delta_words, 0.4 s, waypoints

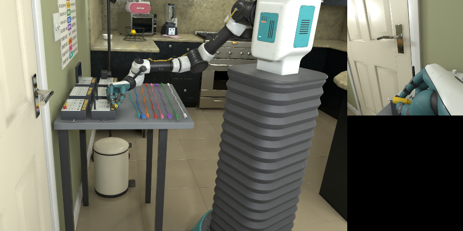R -227 427 1286, 7 62 -78, -85 -38 -38, 0, tips 15 35 124, 16 57 126, 6 44 65, -10 42 58, -21 41 53. Base. Camera 1338, 2 34 94, 100 -6 0

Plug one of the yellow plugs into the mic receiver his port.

R left 2 down 6 near 1 cw 1 close 1t501507498i501493498m500501500r500501499l500500500 B500500500
